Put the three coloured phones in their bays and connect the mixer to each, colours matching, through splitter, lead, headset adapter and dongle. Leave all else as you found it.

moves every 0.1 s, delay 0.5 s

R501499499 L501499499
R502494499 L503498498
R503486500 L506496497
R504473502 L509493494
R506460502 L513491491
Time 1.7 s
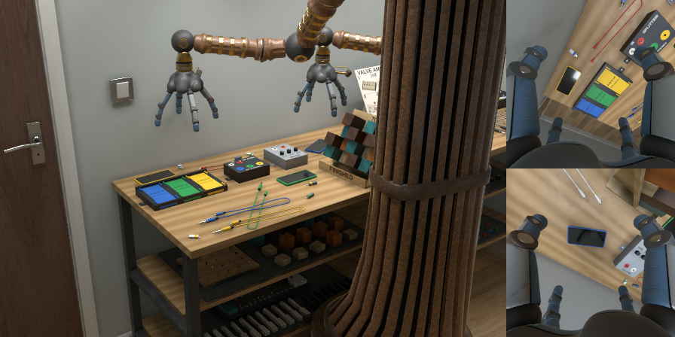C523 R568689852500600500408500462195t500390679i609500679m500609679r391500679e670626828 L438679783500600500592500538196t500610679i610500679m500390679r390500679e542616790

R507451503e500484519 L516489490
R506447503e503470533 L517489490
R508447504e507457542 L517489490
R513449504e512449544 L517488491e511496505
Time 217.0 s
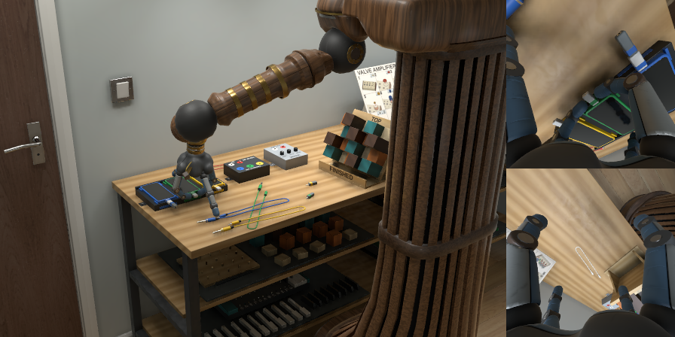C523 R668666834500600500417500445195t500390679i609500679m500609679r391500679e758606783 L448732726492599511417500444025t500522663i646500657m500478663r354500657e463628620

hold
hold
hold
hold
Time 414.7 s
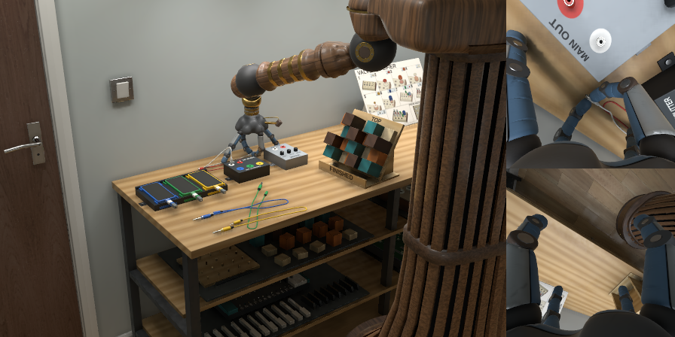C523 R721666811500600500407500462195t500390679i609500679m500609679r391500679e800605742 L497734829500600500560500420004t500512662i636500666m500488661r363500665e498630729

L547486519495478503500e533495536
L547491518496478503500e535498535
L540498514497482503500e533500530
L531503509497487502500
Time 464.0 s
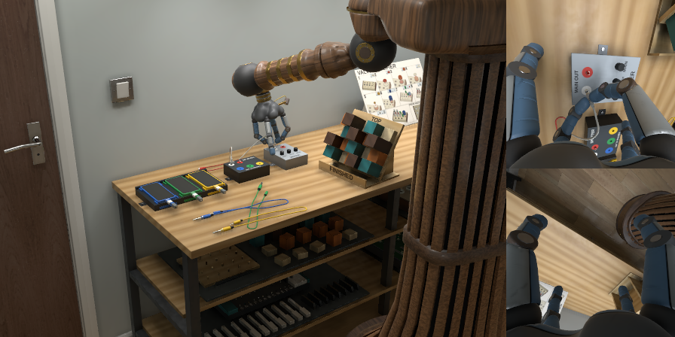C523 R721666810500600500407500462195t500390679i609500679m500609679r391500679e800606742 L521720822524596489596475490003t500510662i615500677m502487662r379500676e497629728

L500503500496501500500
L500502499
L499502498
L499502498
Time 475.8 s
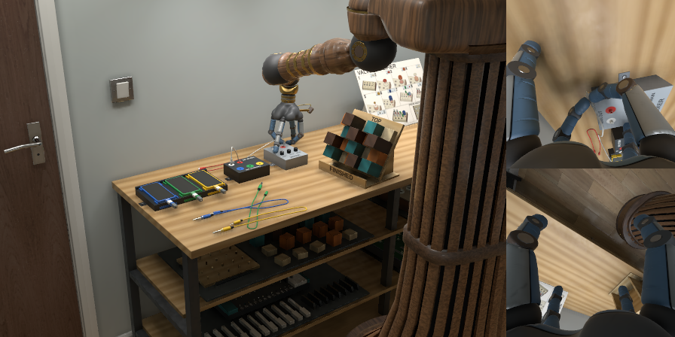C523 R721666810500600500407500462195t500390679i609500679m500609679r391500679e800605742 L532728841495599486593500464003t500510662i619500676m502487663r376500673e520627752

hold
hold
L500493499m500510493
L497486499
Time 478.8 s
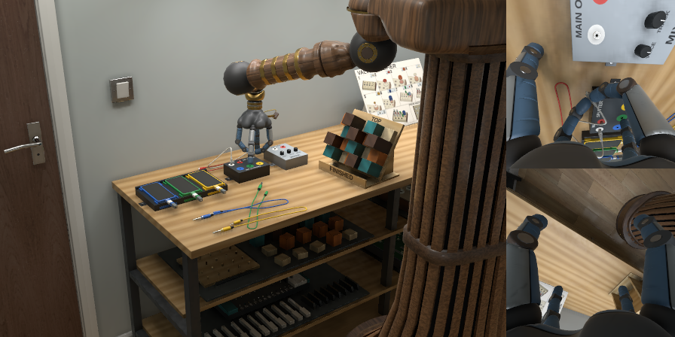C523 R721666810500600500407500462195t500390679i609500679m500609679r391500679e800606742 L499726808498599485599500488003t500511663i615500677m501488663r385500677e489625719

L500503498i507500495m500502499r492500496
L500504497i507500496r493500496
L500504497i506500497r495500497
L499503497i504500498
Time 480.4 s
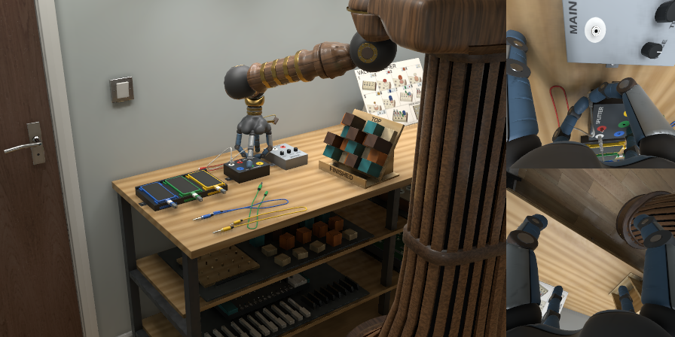C523 R721666811500600500407500462195t500390679i609500679m500609679r391500679e800606742 L499730807498599485599500488004t500510662i636500665m504487663r364500666e490628717

L501499498t500484486i492500505m496526477r508500505
Li492500505r508500505
Li492500505r508500505
Li492500505r508500505
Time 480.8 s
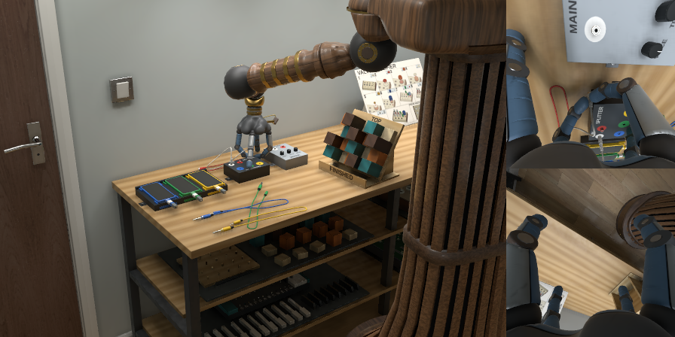C523 R721666811500600500407500462195t500390679i609500679m500609679r391500679e800606742 L499730806498599485599500488004t500510662i637500665m504487663r364500665e490628717

Li491500505r508500505
Li491500504r508500505
hold
Li493500503m494526476r508500505
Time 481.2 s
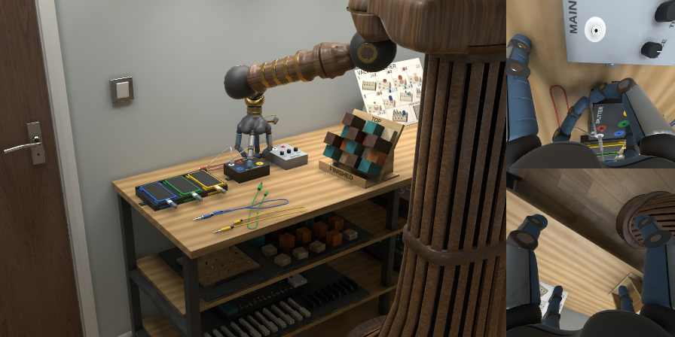C523 R721666811500600500407500462195t500390679i609500679m500609679r391500679e800606742 L499730806498599485599500488003t500510662i629500670m504487663r367500668e490628718

hold
hold
L500500498
L500498499
L501495500r508500505
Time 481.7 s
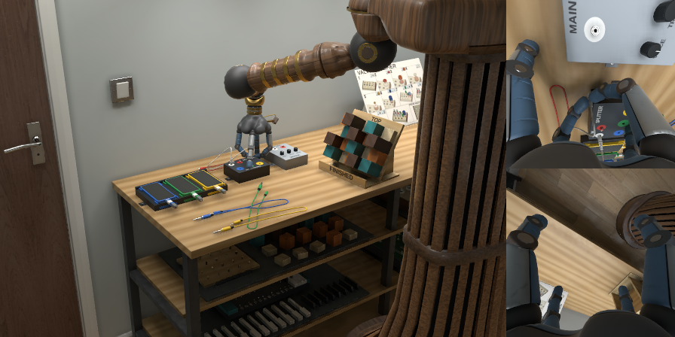C523 R721666810500600500407500462195t500390679i609500679m500609679r391500679e800606742 L499730806498599485599500488003t500510662i620500674m505487663r369500669e490628718

L501492502r508500505e500494503
L501486503m494526477r508500504e499491504
L502481504e499490503
L505480505501497498500
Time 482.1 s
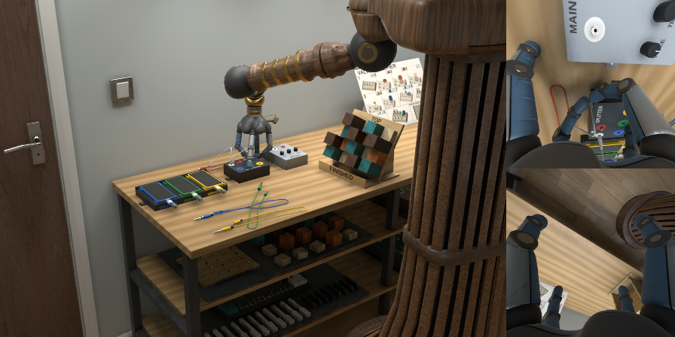C523 R721666810500600500407500462195t500390679i609500679m500609679r391500679e800606742 L499730806498599485599500488003t500510662i619500675m504487663r370500669e490628718

L509482507500494495500m498526476r504500501
L513488509500490493500
L517495512500487491500
L518498512500485490500
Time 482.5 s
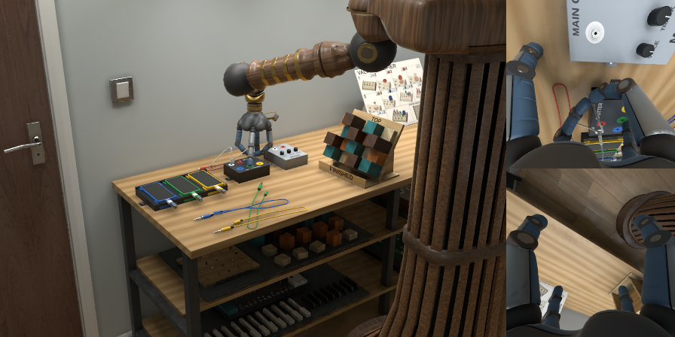C523 R721666811500600500407500462195t500390679i609500679m500609679r391500679e800606742 L499726807498599485599500488003t500510662i616500677m500487663r378500675e489626718

L518497512500485490500e509508510
L518497511500485490500e508507509
L518497511500485490500
L518498511500486491500
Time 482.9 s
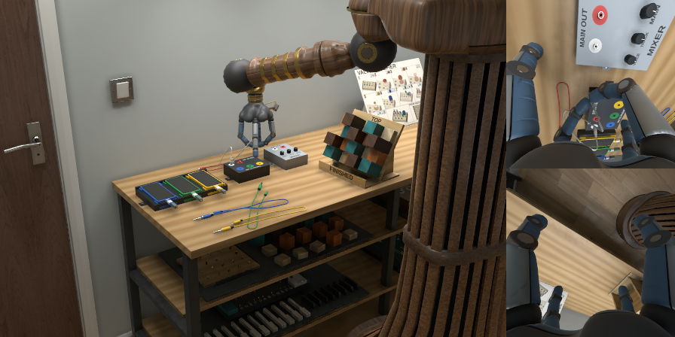C523 R721666810500600500407500462195t500390679i609500679m500609679r391500679e800606742 L504719811505599486600494497003t500510662i616500677m500487663r384500677e490624720

L517498511500487491500
L511502507501491494500
L504505502501496497500
L501506499m499526476
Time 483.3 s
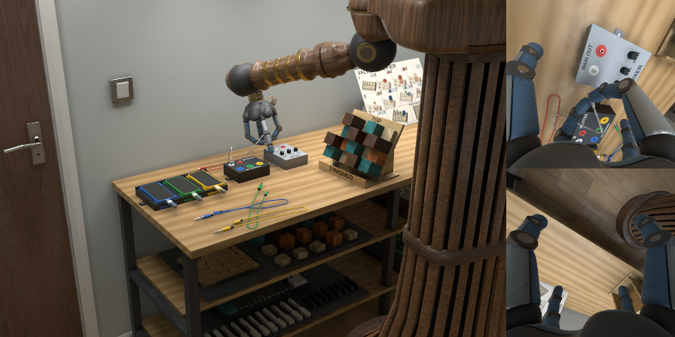C523 R721666811500600500407500462195t500390679i609500679m500609679r391500679e800605742 L513718817523597488596479520003t500510662i616500677m500487663r385500677e493628723

L500505499
hold
hold
hold
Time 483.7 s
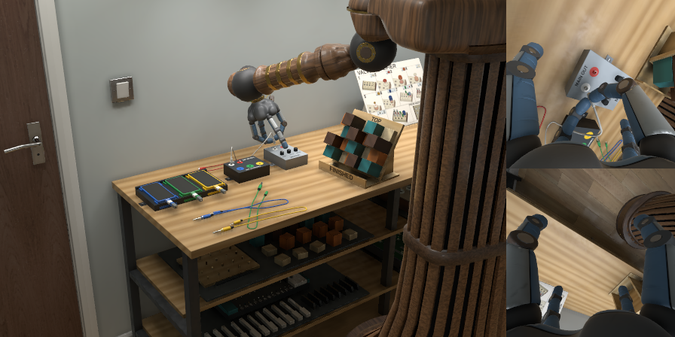C523 R721666811500600500407500462195t500390679i609500679m500609679r391500679e800605742 L520718822536593493587469537003t500510662i616500677m500487663r385500677e496632724

L499501500495501499500t500480481m499532468
L498502502491503497500t500479479m500533465
L499502503489504496500t500478479m500534465
L500501502489504497500m500534464
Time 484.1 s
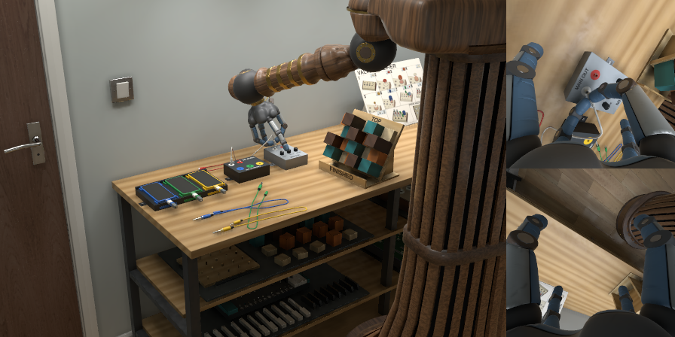C523 R721666810500600500407500462195t500390679i609500679m500609679r391500679e800605742 L521720822538592494587467538003t500510662i616500677m501487663r385500677e496634724

L501500500494502498500
hold
hold
hold
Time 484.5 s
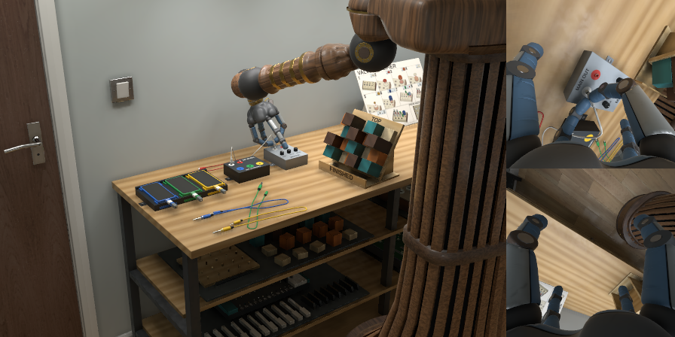C523 R721666810500600500407500462195t500390679i609500679m500609679r391500679e800605742 L520720823540590485587468538003t500510662i616500677m501487663r385500677e501633730

L500499499
hold
L500500497501500501500
L500501494502500501500
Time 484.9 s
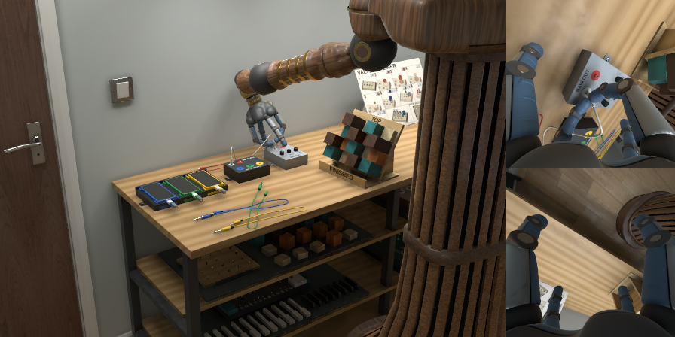C523 R721666811500600500407500462195t500390679i609500679m500609679r391500679e800605742 L520721823542588477587469539003t500510662i616500677m501487663r385500677e509631740

L499501494
L499502496
L500503498
hold
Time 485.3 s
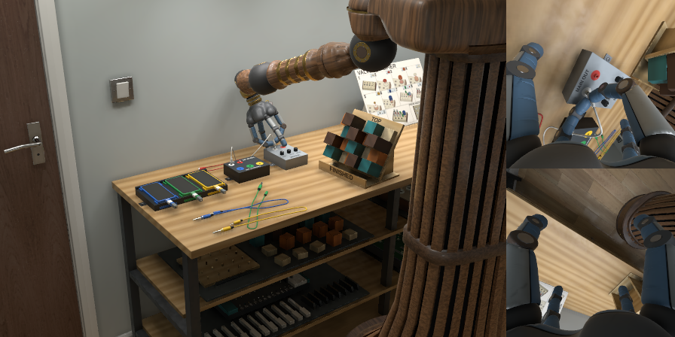C523 R721666811500600500407500462195t500390679i609500679m500609679r391500679e800605742 L520721823542588477587469539003t500510662i616500677m501487663r385500677e509631740

L500504498
hold
hold
L500500498
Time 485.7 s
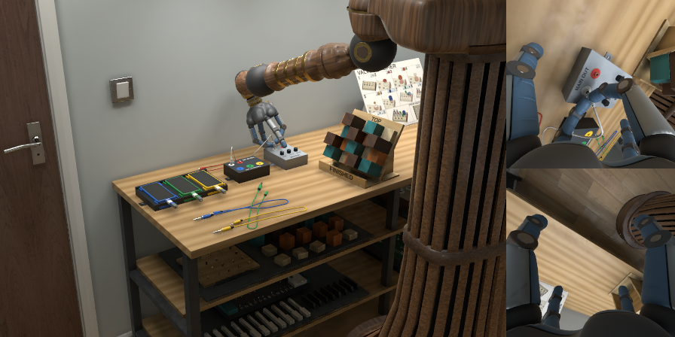C523 R721666810500600500407500462195t500390679i609500679m500609679r391500679e800605742 L520721822541588478587469538003t500510662i616500677m501487663r385500677e506632737

L500498499
L500497501
L501498502
L501500500
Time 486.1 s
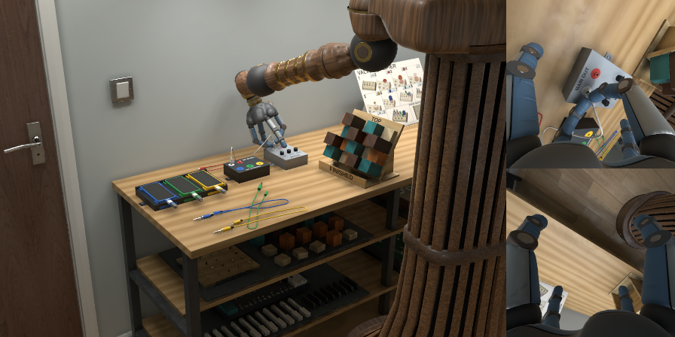C523 R721666810500600500407500462195t500390679i609500679m500609679r391500679e800605742 L520721822541588478587469538003t500510662i616500677m501487663r385500677e507632737

L500502499
hold
Lt499478479m501534464
L500501498
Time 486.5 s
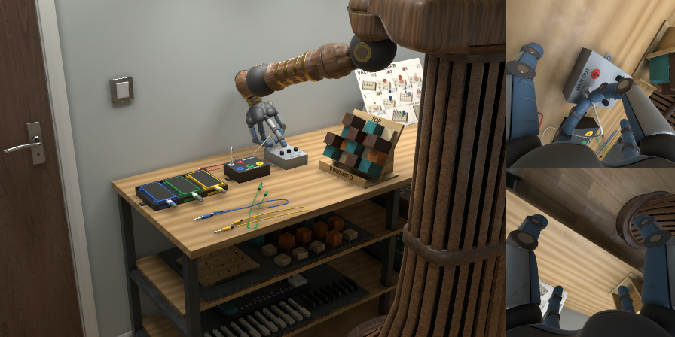C523 R721666811500600500407500462195t500390679i609500679m500609679r391500679e800606742 L520721823541588478587469538003t500509662i616500677m501487663r385500677e507632737

hold
hold
L498501498
L497501498
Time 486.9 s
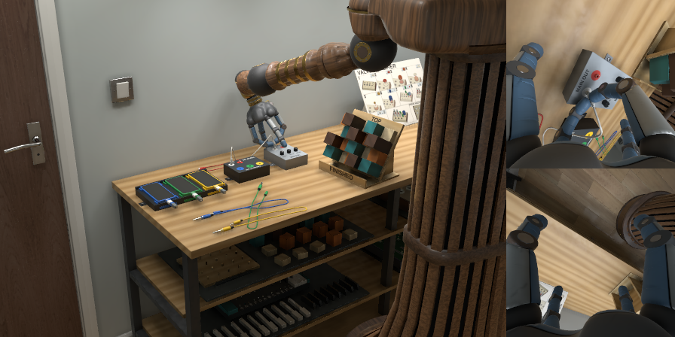C523 R721666810500600500407500462195t500390679i609500679m500609679r391500679e800605742 L520721823541588478587469538003t500509662i616500677m501487663r385500677e508632738

L496501497
L496501497e501496502
L496501497
L497501497500499501500
hold
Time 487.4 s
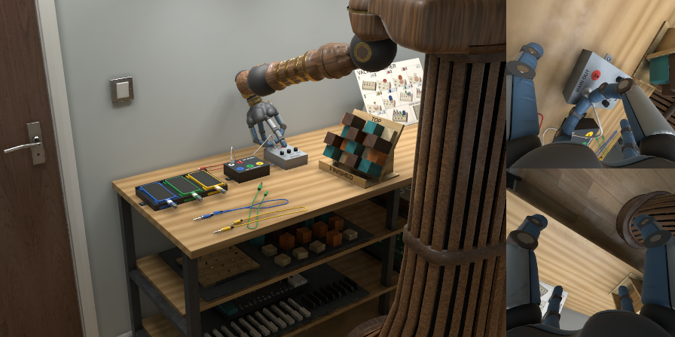C523 R721666810500600500407500462195t500390679i609500679m500609679r391500679e800605742 L520721823541588478587469538003t500510662i616500677m501487663r385500677e508632738

hold
Lt499478479m502534463
hold
hold
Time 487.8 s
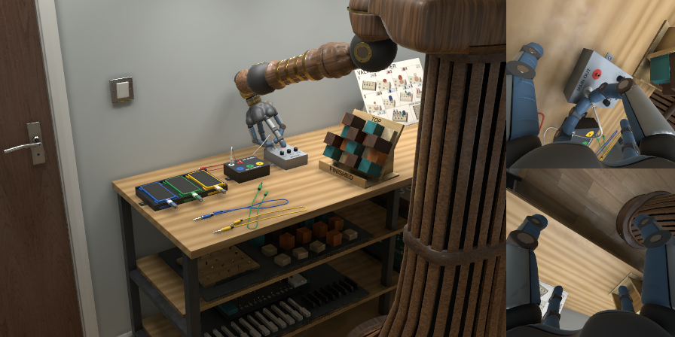C523 R722666810500600500407500462195t500390679i609500679m500609679r391500679e800606742 L520721823542588478587469538003t500510662i616500677m501487663r385500677e507631739

L498501498499500504500
L499502498497500509500
L500502498496500510500
L500502498497500510500
L500503498497500511500
L501503498496500511500
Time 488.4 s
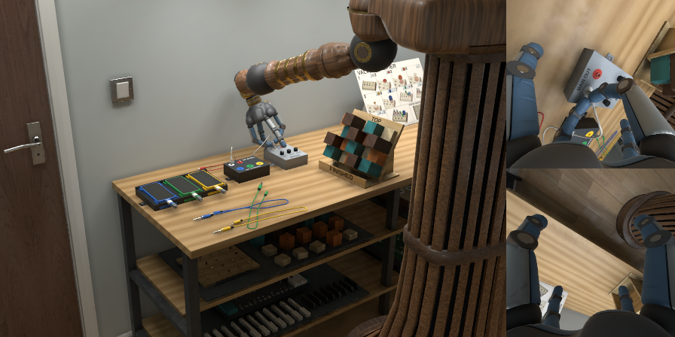C523 R721666810500600500407500462195t500390679i609500679m500609679r391500679e800606742 L520721823541589479587469539003t500510662i616500677m501487663r385500677e506631738

L501503499496499510500
L501504499497500509500t499479480m502535463
L501504498498500506500t499479480
L501504498t499479480
